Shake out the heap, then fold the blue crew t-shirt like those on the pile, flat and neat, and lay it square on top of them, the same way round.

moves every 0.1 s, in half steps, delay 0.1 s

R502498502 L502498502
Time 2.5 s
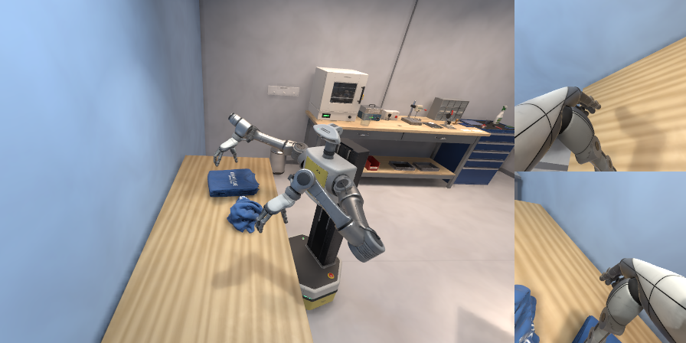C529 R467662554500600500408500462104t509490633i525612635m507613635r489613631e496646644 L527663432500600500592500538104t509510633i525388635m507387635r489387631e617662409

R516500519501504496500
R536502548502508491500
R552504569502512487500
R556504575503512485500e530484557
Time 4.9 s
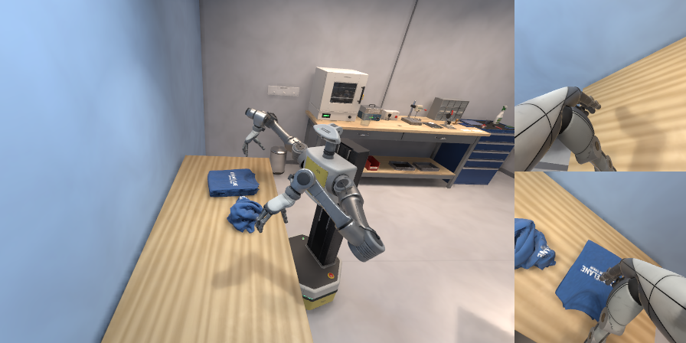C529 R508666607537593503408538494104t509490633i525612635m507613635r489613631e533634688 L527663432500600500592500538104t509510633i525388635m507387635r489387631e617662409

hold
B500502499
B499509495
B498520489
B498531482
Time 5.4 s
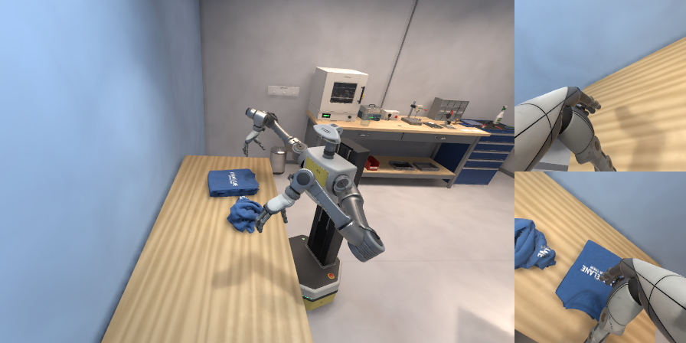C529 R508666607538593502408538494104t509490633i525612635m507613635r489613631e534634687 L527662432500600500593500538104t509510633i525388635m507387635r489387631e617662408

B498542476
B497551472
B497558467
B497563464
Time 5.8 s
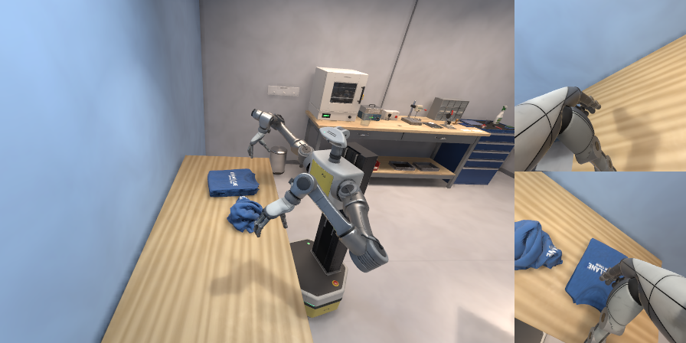C529 R518666599538593500407538500104t509490633i525612635m507613635r489613631e549634678 L526663424500600500595500532104t509510633i525388635m507387635r489387631e614662394

B497568462
B496570461
B496570460
B497567462
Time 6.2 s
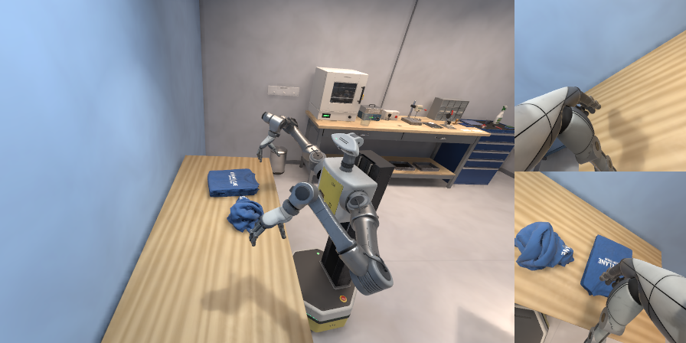C529 R536666584537593495408538511104t509490633i525612635m507613635r489613631e579634656 L521663409500600500598500520104t509510633i525388635m507387635r489387631e604662366

B497563464
B497556468
B497549472
B497540477
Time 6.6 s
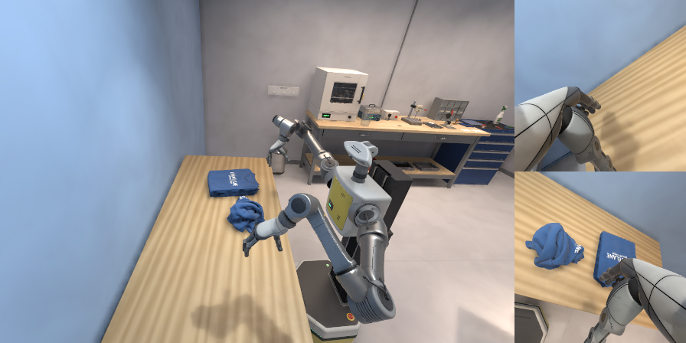C529 R547665571537593492409537520104t509490633i525612635m507613635r489613631e594634642 L517663398500600500599500511104t509510633i525388635m507387635r489387631e597662351

B498530483
B499519490
hold
hold
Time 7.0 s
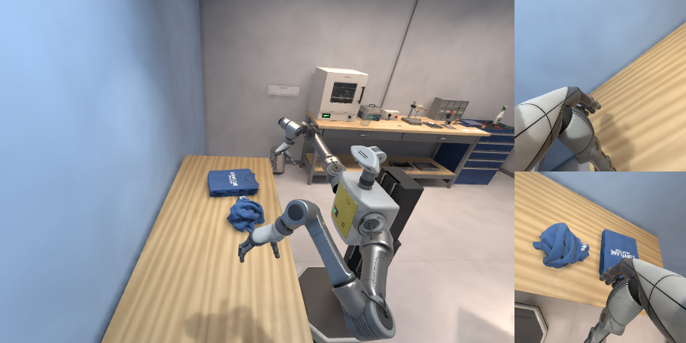C529 R554665563536593490411537525104t509490633i525612635m507613635r489613631e604634632 L514663391500600500600500506104t509510633i525388635m507387635r489387631e591662341

hold
hold
hold
hold
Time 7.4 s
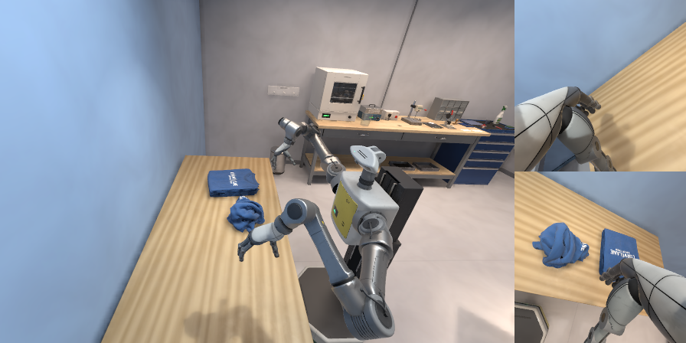C529 R553666564536593490411538524104t509490633i525612635m507613635r489613631e604634632 L514662393500600500600500506104t509510633i525388635m507387635r489387631e591662341

hold
hold
R498502500
R476520501501494504500t501503501i500496501m500496500r500496500
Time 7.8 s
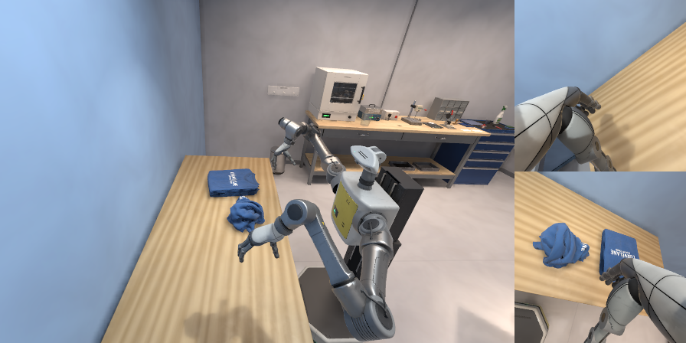C529 R553666563536593490411538524104t509490633i525612635m507613635r489613631e604634632 L514663392500600500600500506104t509510633i525388635m507387635r489387631e591662341

R451542499502490510500t501507501i500493501m500493500r500493500
R435554499500488512500t502510501i500491500m500490500r500490500
R433554499501486514500t502510500i500491499m500490500r500490500
R435554501501486514500t501509499i500491499m500490500r500490500
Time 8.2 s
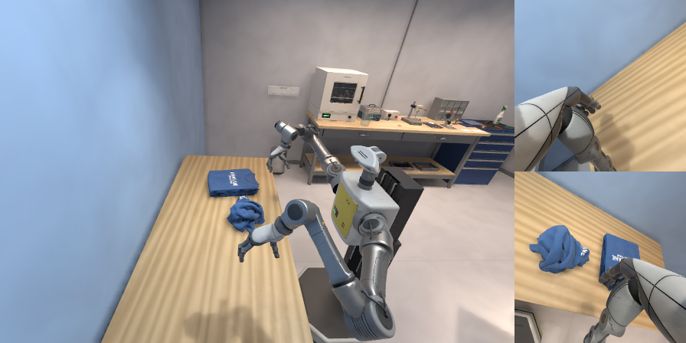C529 R542674563532595493407532518088t510499634i525602636m506604635r489604631e599639632 L514663392500600500600500506104t509510633i525388635m507387635r489387631e591662341

R437554500501488514500t501509500i500490500m500490500r500490500
R437554500501488514500t501509500i500494500m500494500r500495500
R435554501501488514500t501504500i500494500m500495500r500495500
R435554501501486514500t500503500m500496500r500496500
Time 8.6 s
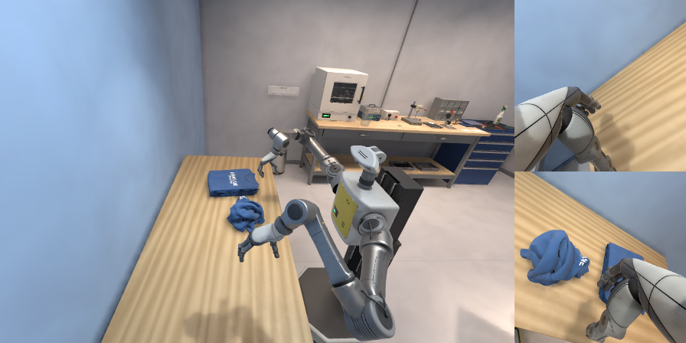C529 R528686564524597496403524509065t512511634i525592635m506593635r489593631e593644631 L514663392500600500600500506104t509510633i525388635m507387635r489387631e591662341

R435554499501486514500t500502500m500498500
R435554499501488514500t501512499i500493500m500496499
R435554501501488514500t500501500i500499500m500499500
R435556501501486514500i500501500
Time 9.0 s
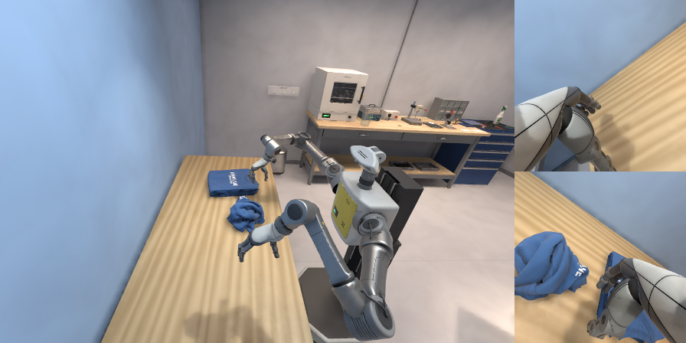C529 R514697564516599499401516500053t513518634i525586635m506588635r489590631e587651630 L514663392500600500600500506104t509510633i525388635m507387635r489387631e591662341

R439552500503488514500i500503500e471530489
R461532500502492510500
hold
hold
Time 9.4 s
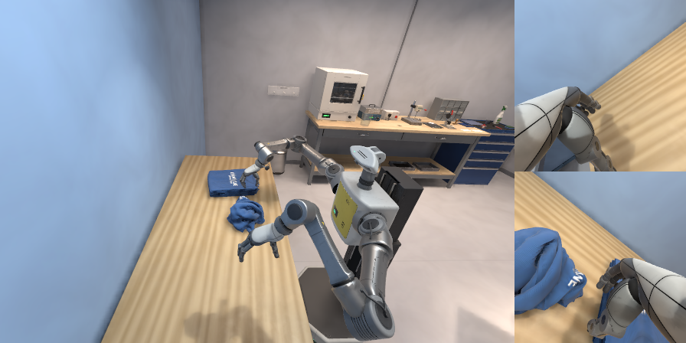C529 R503706564510599501401510493059t512513634i525588635m506589635r489590631e584655629 L514663392500600500600500506104t509510633i525388635m507387635r489387631e591662341

hold
hold
hold
R500500500
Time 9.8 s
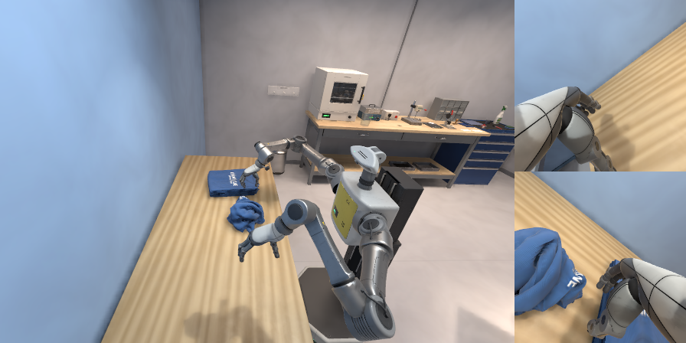C529 R503706564509600501401509493059t512513634i525588635m506589635r489590631e584655629 L514663392500600500600500506104t509510633i525388635m507387635r489387631e591662341

R498500498
hold
hold
hold
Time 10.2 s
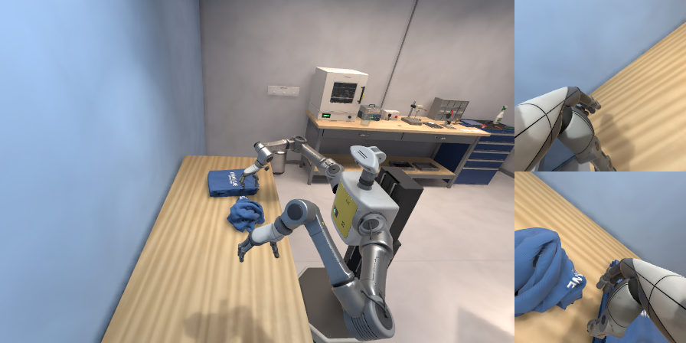C529 R503706564509600501401509493059t512513634i525588635m506589635r489590631e584656628 L514663392500600500600500506104t509510633i525388635m507387635r489387631e591662341

R500516490495500503500
R496536480491500506500
R495548476489500508500
R495546476489502508500
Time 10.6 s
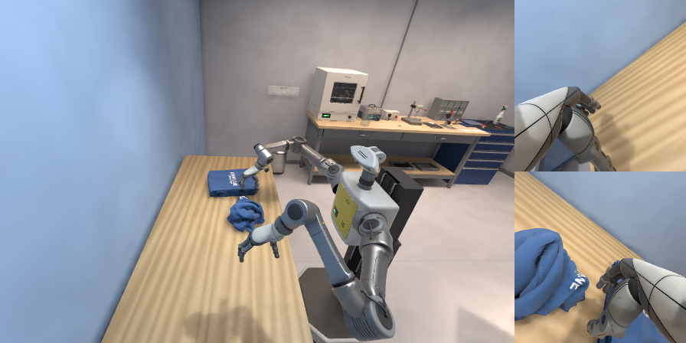C529 R502711561507600497400506493059t512513634i525588635m506589635r489590631e583659629 L514663392500600500600500506104t509510633i525388635m507387635r489387631e591662341

R495546474489502508500
R495546474491500508500
R498544482493500505500
R502544489496500503500
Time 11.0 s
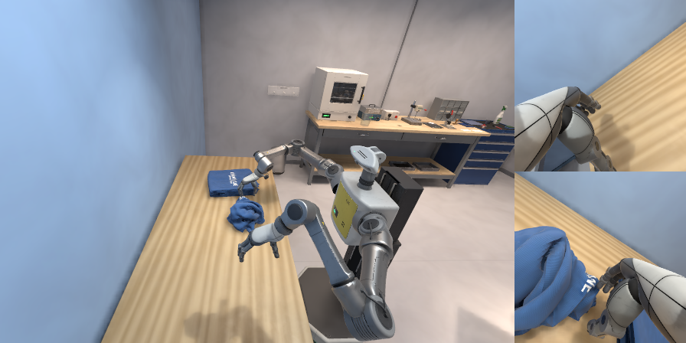C529 R500721555502599490400501493059t512513634i525588635m506589635r489590631e582665628 L514663392500600500600500506104t509510633i525388635m507387635r489387631e591662341

R502542491
R502542491
R502542491
R503540493
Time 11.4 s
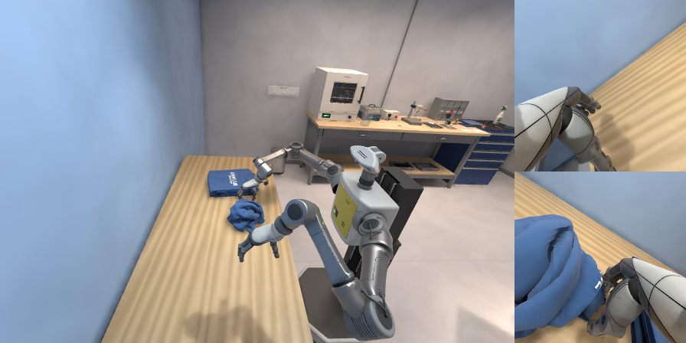C529 R500730554501599489400500493059t512513634i525588635m506589635r489590631e581670627 L514663392500600500600500506104t509510633i525388635m507387635r489387631e591662341

R502526498
hold
R504506499
hold
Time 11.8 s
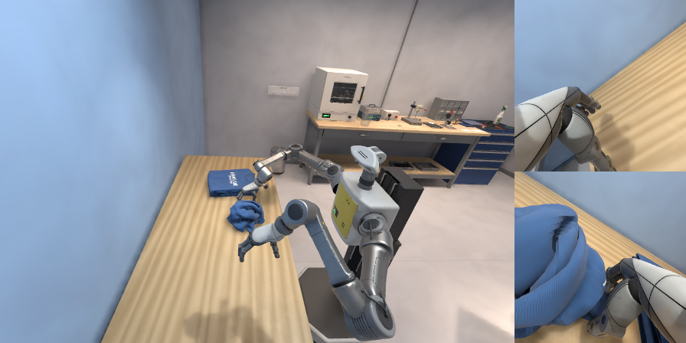C529 R500734553500599489400499493059t512513634i525588635m506588635r489590631e581671627 L514662392500600500600500506104t509510633i525388635m507387635r489387631e591662341

Rt500502500i500498501m500499501r500498500
Rt501505500i500495501m500496501r500495500
Rt501505500i500495500m500496501r500495500
Rt501504500i500495500m500495500r500495500
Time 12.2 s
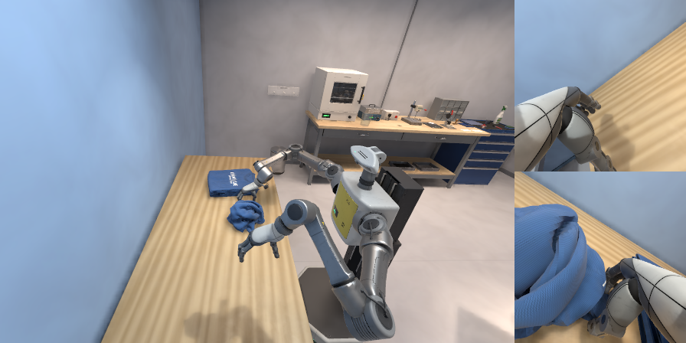C529 R500734553499599489400499493054t513516634i525586636m506586635r489586631e581671627 L514663392500600500600500506104t509510633i525388635m507387635r489387631e591662341

Rt501504500i500495500m500495500r500495500
Rt501504500i500495500m500495500r500495500
Rt501504500i500494500r500495500
Rt501504500i500494500m500496500r500495500
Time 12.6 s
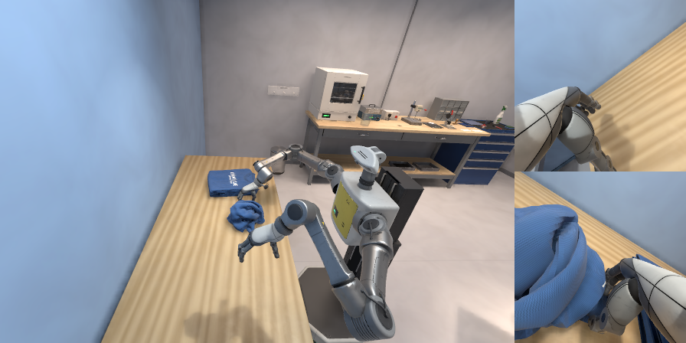C529 R500734553499599489400499493046t514520634i525583636m506582635r489581631e581671627 L514663392500600500600500506104t509510633i525388635m507387635r489387631e591662341

Rt501504500i500494500m500496501r500495500
Rt501504500i500494500m500496501r500495500
Rt501504500i500494499m500496500r500495500
Rt501504500i500493500m500495500r500495500
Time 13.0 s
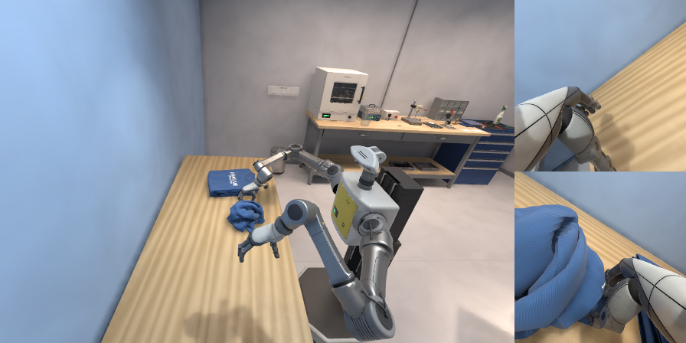C529 R500734553499599489400499493036t514525634i525578636m506577635r489573631e581671627 L514663392500600500600500506104t509510633i525388635m507387635r489387631e591662341

Rt501504500m500495500r500495500
Rt501504500i500494500r500495500
Rt501505500i500492499m500496500r500495500
Rt501505500m500496500r500495500
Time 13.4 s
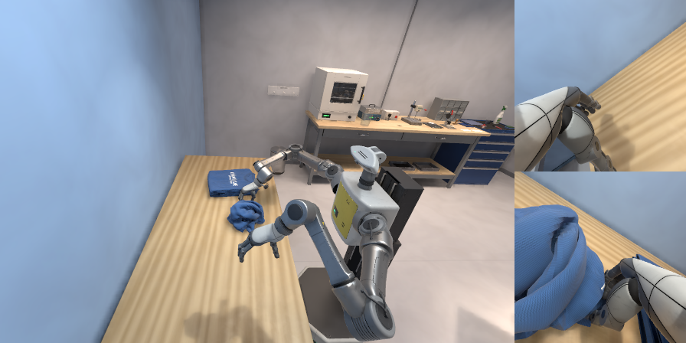C529 R500734553500599489400499493027t515529634i525573636m506572635r489567631e581671627 L514663392500600500600500506104t509510633i525388635m507387635r489387631e591662341

Rt501505500i499498500m500496501r500495500
Rt501505500m500496501r500495500
Rt501506500m500496501r500495500
R504508501t501507500m500495500r500495500
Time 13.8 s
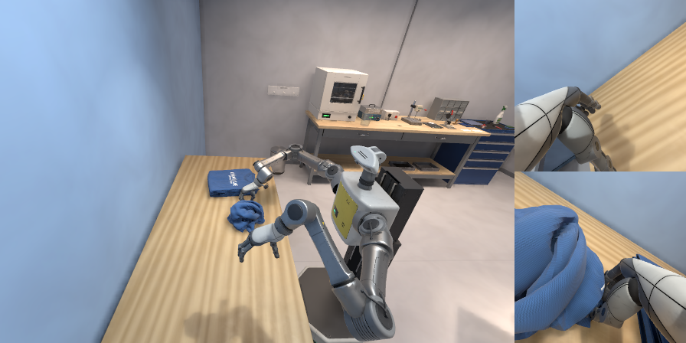C529 R500734553500599489400499493021t516533635i525571636m506569636r489560632e581671627 L514663392500600500600500506104t509510633i525388635m507387635r489387631e591662341

Rt501508499m500500499r500494500
Rt501509499r500494500
Rt501508499r500495500
Rt501504499i500497499r500505500
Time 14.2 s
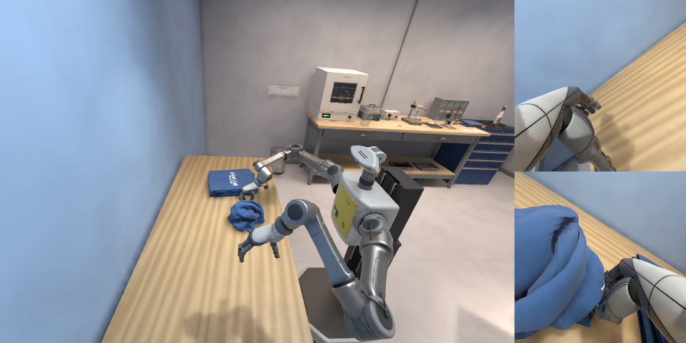C529 R500734553500599489400499493017t516537635i525572636m507569635r489553632e581671627 L514663392500600500600500506104t509510633i525388635m507387635r489387631e591662341

Rt502515494i499490497m500496499r500511500
Rt503527489i498483495m500492498
Rt504532485i497480493m500490497
Rt503526487
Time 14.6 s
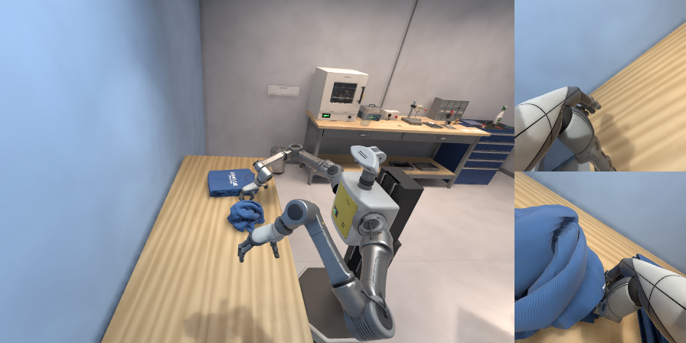C529 R500734553500599489400499493004t518547632i525569635m507566634r489563632e581671627 L514663392500600500600500506104t509510633i525388635m507387635r489387631e591662341

Rt502524488i498482494
Rt502523488
Rt502523488
Rt502523488
R504500499t502523488
R502480498502500498500t502523488
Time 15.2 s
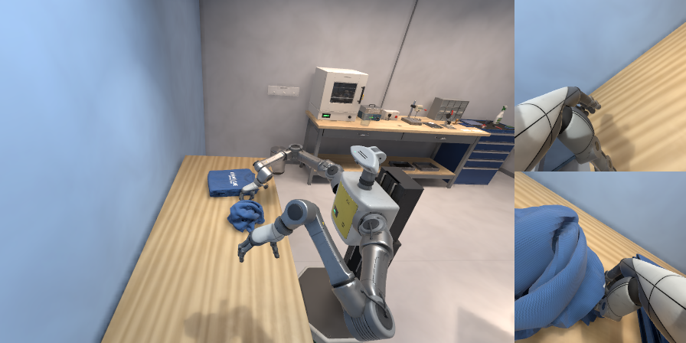C529 R500734553500599489400499493002t518548632i525568635m507565634r489563632e581671627 L514663392500600500600500506104t509510633i525388635m507387635r489387631e591662341

R499460496504500499500t502523488m499493497
R499448494t502523488
R499446494502500500500t502523489r500499500
R499446496502500500500t502522489
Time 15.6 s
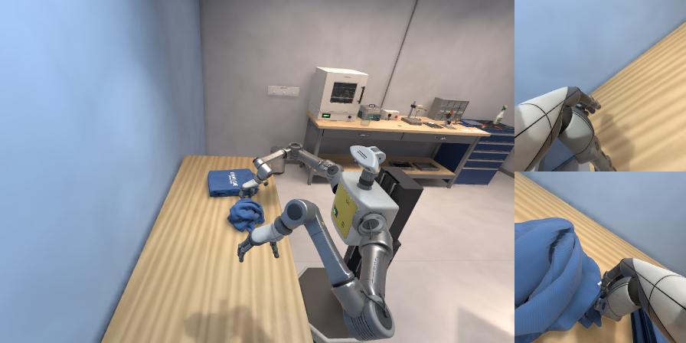C529 R500725552500600491400500493001t519549631i525568635m506565634r489563632e579667627 L514663392500600500600500506104t509510633i525388635m507387635r489387631e591662341

R497446496504500499500t502522489
R497446495t502522489i498482494
R498444488502500502500t502522489
R495438476501498506500t502523488
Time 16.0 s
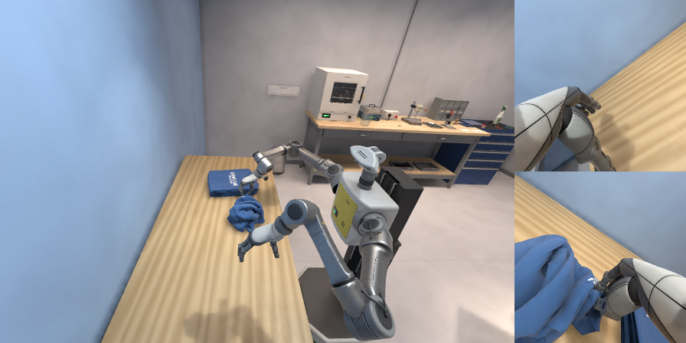C529 R499714551500600493400500494000t519549632i526567635m506565634r489562632e578663625 L514663392500600500600500506104t509510633i525388635m507387635r489387631e591662341

R493430467500496510500t502523488m500493497
R493428463500496510500t502523488
R494428460500496510500t502523488
R494430460500496512500t502523488
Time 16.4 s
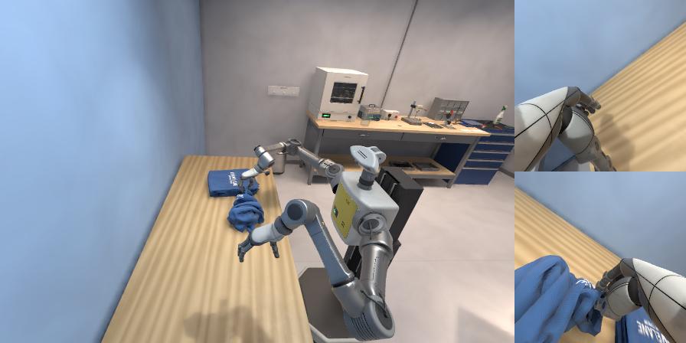C529 R497699543493600493401493491000t519550632i526567635m506565634r489562632e573659622 L514663392500600500600500506104t509510633i525388635m507387635r489387631e591662341

R493430463500496512500t502523488
R493428465500496512500t502523488
R493428463500496510500t502523488
R493428463500496510500t502523488
